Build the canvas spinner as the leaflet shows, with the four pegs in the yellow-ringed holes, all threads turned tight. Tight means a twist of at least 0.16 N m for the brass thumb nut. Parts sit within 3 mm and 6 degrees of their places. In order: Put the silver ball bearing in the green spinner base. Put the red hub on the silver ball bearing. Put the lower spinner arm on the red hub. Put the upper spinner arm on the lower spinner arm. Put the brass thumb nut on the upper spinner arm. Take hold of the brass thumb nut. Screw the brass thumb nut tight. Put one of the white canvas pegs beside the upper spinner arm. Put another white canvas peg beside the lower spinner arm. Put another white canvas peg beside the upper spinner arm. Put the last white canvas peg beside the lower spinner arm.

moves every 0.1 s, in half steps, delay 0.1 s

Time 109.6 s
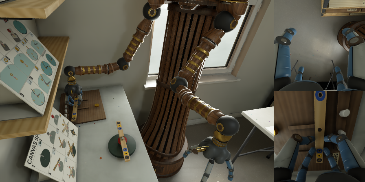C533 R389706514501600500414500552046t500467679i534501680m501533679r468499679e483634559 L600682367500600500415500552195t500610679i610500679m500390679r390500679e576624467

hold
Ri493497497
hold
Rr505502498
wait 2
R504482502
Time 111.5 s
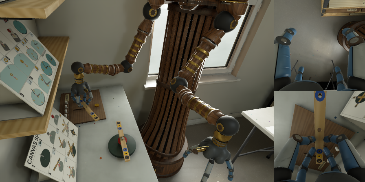C533 R415685484500600500400500502042t500469679i532501678m501531678r469499678e490637554 L600682367500600500415500552195t500610679i610500679m500390679r390500679e576624467

R570496425500466498500e498496480
R572498423498466500500e498496478
R572498425498468500500
R572498425498466498500
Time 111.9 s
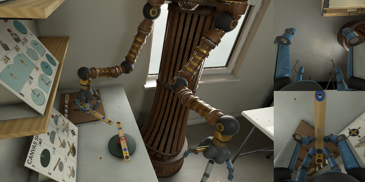C533 R430685467500600501403500476042t500469679i532501678m501531678r469499678e491637550 L600682367500600500415500552195t500610679i610500679m500390679r390500679e576624467

R570496425498466498500
R570498425498466500500m496494498r505504498
R570498425498466500500
R572498425500466500500
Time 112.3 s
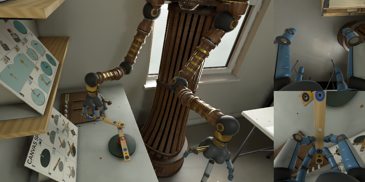C533 R446685450500600501413500451042t500469679i532501678m501531678r469499678e490636544 L600682367500600500415500552195t500610679i610500679m500390679r390500679e576624467

R570496425500468500500e475480456
R570498427498468498500e475478454
R568498427498466498500e482476450
R570500427498466500500e486474445
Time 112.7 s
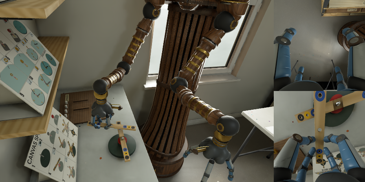C533 R461685433500600501428501430042t500469679i532501678m501531678r469499678e486632534 L600682367500600500415500552195t500610679i610500679m500390679r390500679e576624467

R568502429498468500500
R559506438498472498500
R546508451498478498500
R528510470496484498500
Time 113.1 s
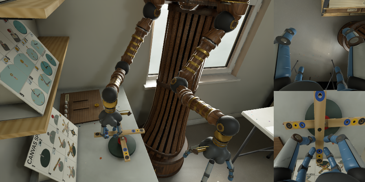C533 R475687418499600502446501416042t500469679i532501678m501531678r469499678e484626522 L600682366500600500415500552195t500610679i610500679m500390679r390500679e576624468

R513510485496492500500
R504504496498496500500
hold
hold
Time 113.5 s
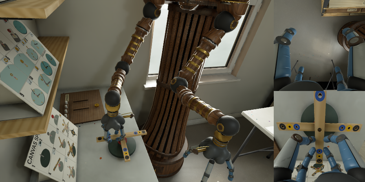C533 R478689414500600501452500412042t500469679i532501678m501531678r469499678e484625518 L600682367500600500415500552195t500610679i610500679m500390679r390500679e576624468

hold
hold
R500498504
hold
hold
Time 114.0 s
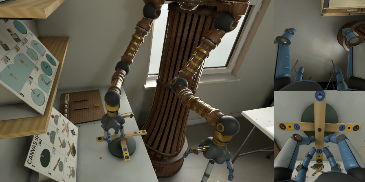C533 R478689414500600500452500412042t500469679i532501678m501531678r469499678e484625519 L600682367500600500415500552195t500610679i610500679m500390679r390500679e576624467

R500498502
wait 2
R502500502
R502504502500502500500
R502508504m495494498
R500508504500502500500
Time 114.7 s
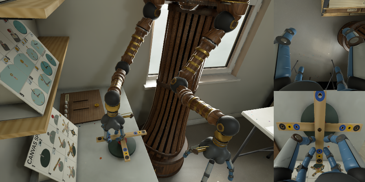C533 R478689414500600500451500413042t500469679i532501678m501531678r469499678e484625519 L600682367500600500415500552195t500610679i610500679m500390679r390500679e576624467

R500508502
R502508502
R502510502
R502510502
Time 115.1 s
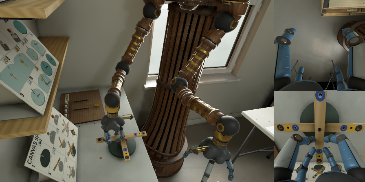C533 R478692415500600501450500413043t500469678i532501678m501531679r469499678e485625519 L600682367500600500415500552195t500610679i610500679m500390679r390500679e576624467

R502508502
R502508502
R502510502
R500510502
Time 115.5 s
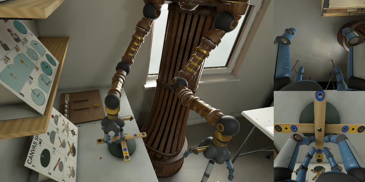C533 R478694415500600501450500413043t500469679i532501678m501531679r469499678e485626519 L600682367500600500415500552195t500610679i610500679m500390679r390500679e576624467

R500508502
R500506502
R500504502
hold
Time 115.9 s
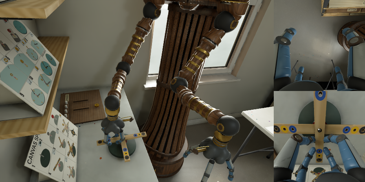C533 R478696415500600501450501413042t500469678i531501678m501531679r469499678e486626519 L601682367500600500415500552195t500610679i610500679m500390679r390500679e576624467

hold
Ri496496499m496495498r504503499
R502500502498498502500t500501499i498499499m499498499r501501499
Rt500499500i501500500m500501500r499500500
R500502502500502500500t500498500i501500500m500501500r499500500
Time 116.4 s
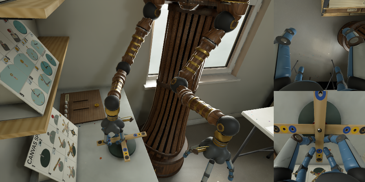C533 R478696415500600500451500413043t500469678i532501678m501532679r468499678e486626519 L601682367500600500415500552195t500610679i610500679m500390679r390500679e576624467

Rt500498500i502499500m499502500r498501500
R502498502500502500500t500498500i502499500m499503500r497501500
Rt500495500i505499500m499505500r495501500
R502498502500498502500t500495500i505499500
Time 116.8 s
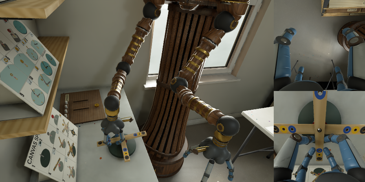C533 R478697415501600500450501413048t500466678i534501678m501534679r466499678e486626519 L600682366500600500415500552195t500610679i610500679m500390679r390500679e576624467

Ri503499500
hold
hold
Ri500500501
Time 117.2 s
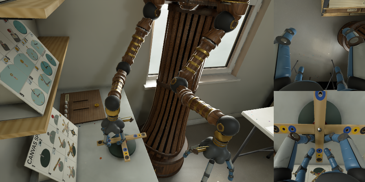C533 R478697415500600500451500413057t500462678i538500678m500538679r462500679e486626519 L600682367500600500415500552195t500610679i610500679m500390679r390500679e576624467

hold
hold
hold
R500498502500498500500
